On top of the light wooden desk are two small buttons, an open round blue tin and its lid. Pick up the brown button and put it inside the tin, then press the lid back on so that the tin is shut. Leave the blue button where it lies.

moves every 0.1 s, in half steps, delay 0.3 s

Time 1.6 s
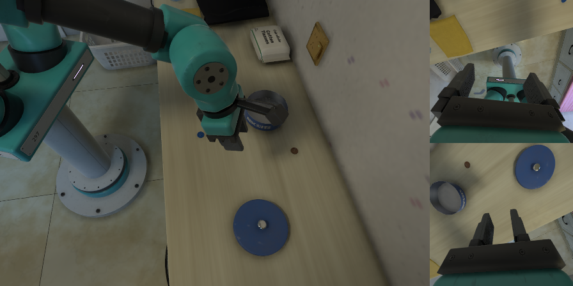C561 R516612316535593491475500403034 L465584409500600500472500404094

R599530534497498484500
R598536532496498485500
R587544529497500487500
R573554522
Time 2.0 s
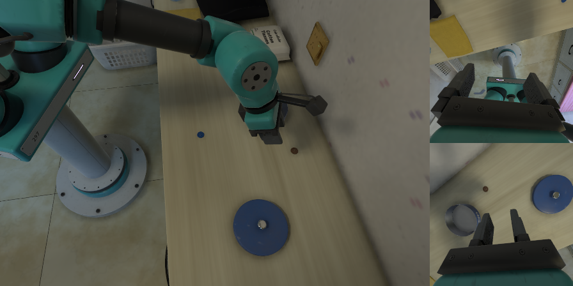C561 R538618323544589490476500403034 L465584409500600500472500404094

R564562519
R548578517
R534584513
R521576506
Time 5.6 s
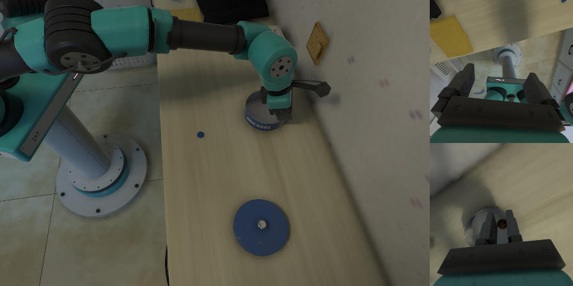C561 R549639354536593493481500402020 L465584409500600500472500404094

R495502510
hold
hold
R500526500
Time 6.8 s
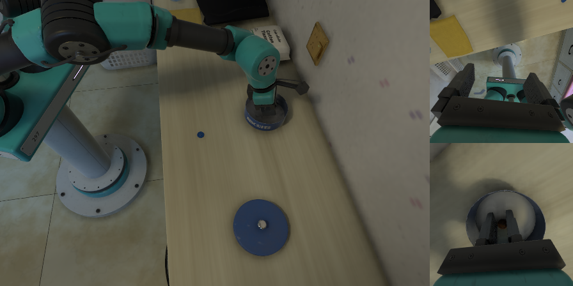C561 R544652364534594494481500402020 L465584409500600500472500404094

R500500500500500500517
hold
hold
hold
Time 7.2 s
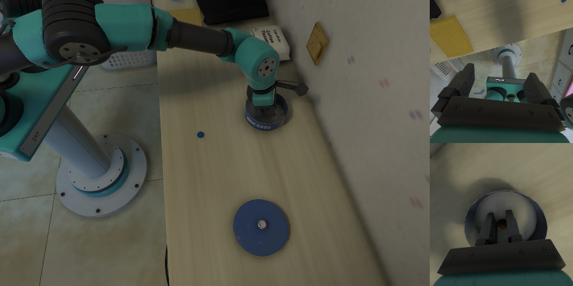C561 R544652364534594494481500402020 L465584409500600500472500404094

R500494500
R500470500500500503500
R500442497500500506500
R497428481501500507500
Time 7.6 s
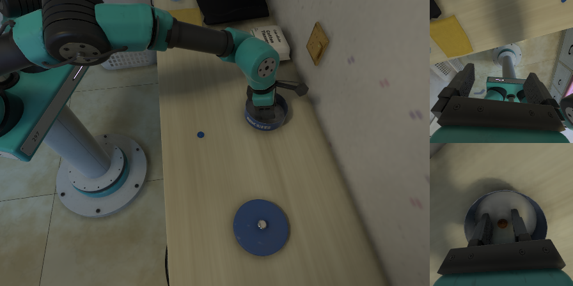C561 R544652364534594494481500402037 L465584409500600500472500404094

R493432461502500506500
R489456431501500504500
R485486411500500506500
R484502404501500507500
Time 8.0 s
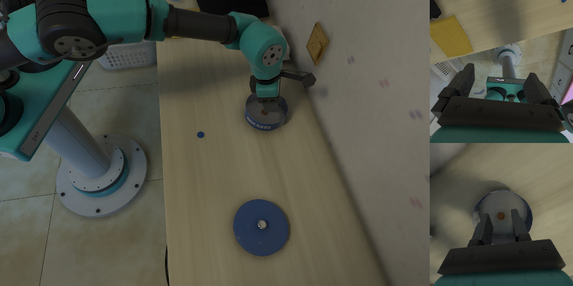C561 R544640361530595494481500402037 L465584409500600500472500404094

R485502402502500506500
R483504399502500506500
R483502399501500504500
R484500401500500506500
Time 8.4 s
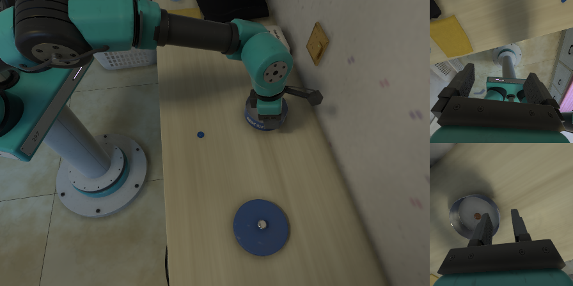C561 R540637342526596495481500402037 L465584409500600499472500404094

R485500402501500507500
R485500402502500506500
R484502401501500504500
R484502401500500506500
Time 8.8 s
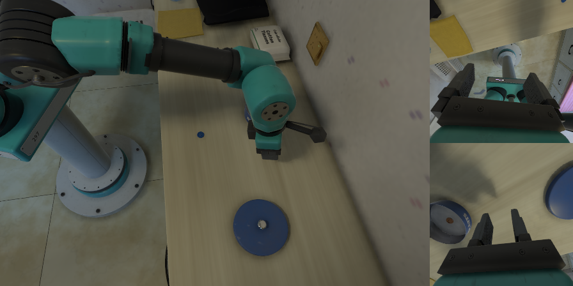C561 R537637318522598496481500402037 L465584409500600499472499404094

R484502404501500507500
R485502405
R486504409
R490514430
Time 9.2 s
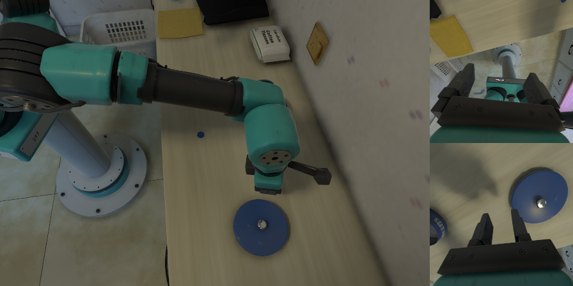C561 R533637296517598497481500402037 L465584409500600499472500404094

R494522455
R496516480
hold
hold
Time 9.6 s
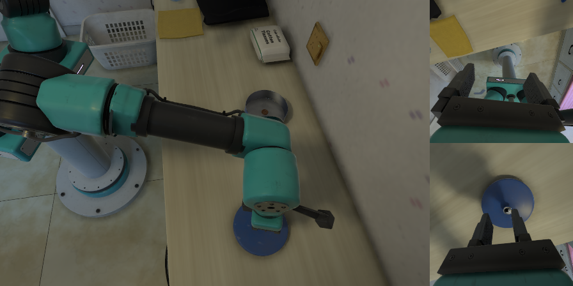C561 R531639281517599497481500402037 L465584409500600499472500404094

hold
R499522498
R496542498
R496544498
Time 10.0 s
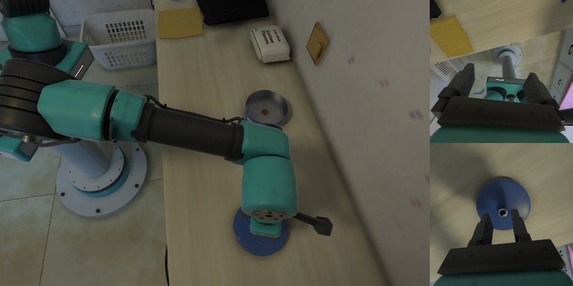C561 R530641280517599497481500402037 L465584409500600500472500404094

R499530498
R500522500
R501514502
R501508502
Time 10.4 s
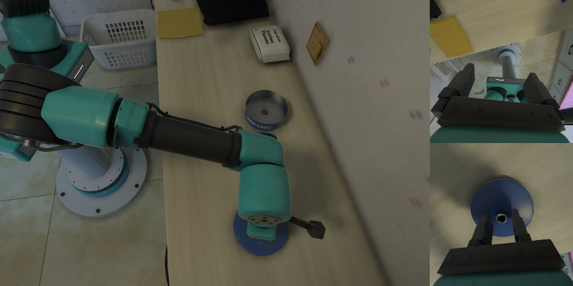C561 R530649279517599497481500402037 L465584409500600500472500404094

R500504500
hold
hold
R500504500500500500463
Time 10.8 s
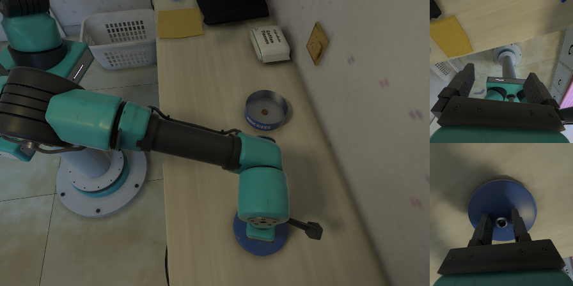C561 R530650279517599497481500402037 L465584409500600500472500404094

hold
hold
hold
hold
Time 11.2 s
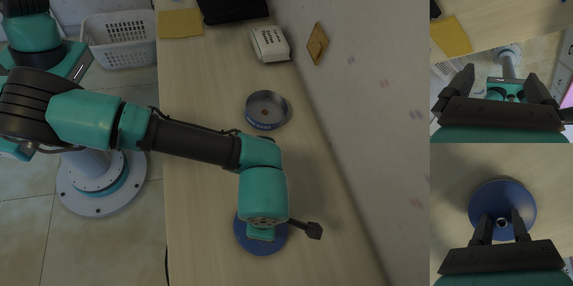C561 R530650279517599497481500402033 L465584409500600500472500404094

hold
R501488502
R500460503
R503434516
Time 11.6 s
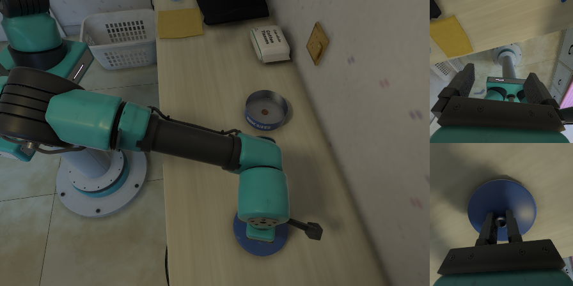C561 R530650279517599497481500402020 L465584409500600500472500404094

R505420540
R510436570
R512466592
R514492603
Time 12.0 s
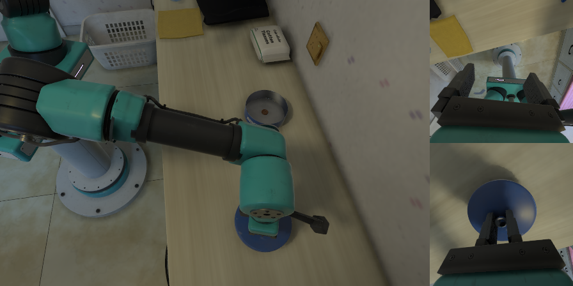C561 R530641282517598497481500402020 L465584409500600500472500404094

R514500606
R514502606
R515502608
R514504609
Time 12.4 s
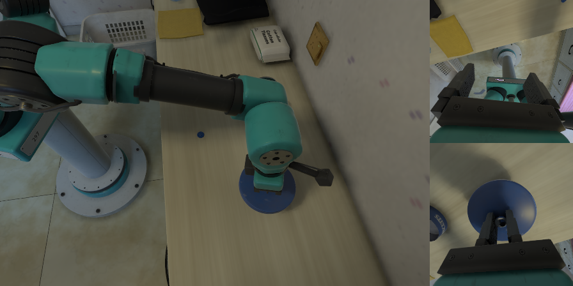C561 R533634303517598497481500402020 L465584409500600500472500404094

R514504609
R514502609
R515504608
R515502605
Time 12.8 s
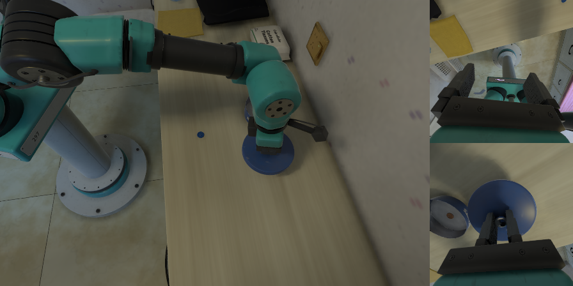C561 R536635326517599497481500402020 L465584409500600500472500404094

R515504608
R512502595
R511502575
R508502546
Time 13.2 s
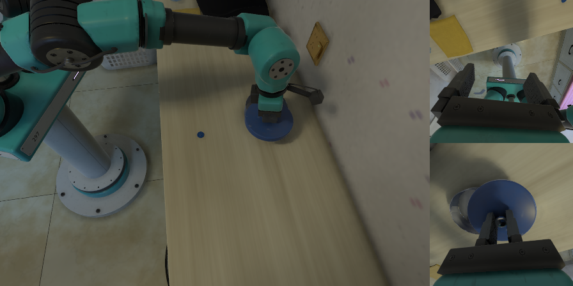C561 R539635350517599497481500402020 L465584409500600500472500404094

R503502519
R500500503
hold
hold
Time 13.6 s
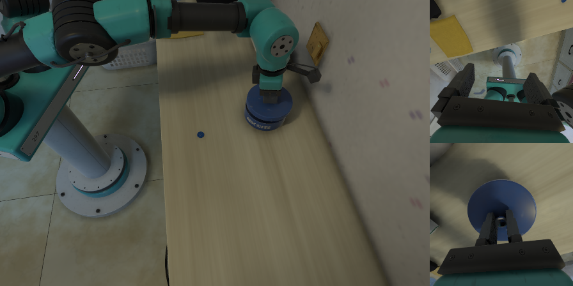C561 R541636364517599497481500402020 L465584409500600500472500404094

R498506501
R497514503
R497518500
R500518500
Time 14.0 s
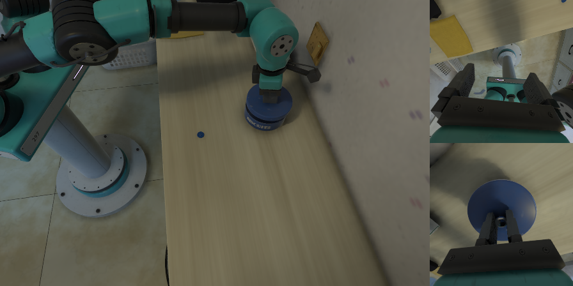C561 R541636364517599497481500402020 L465584409500600500472500404094

R500520500
R500522500
R500522500
R500520500
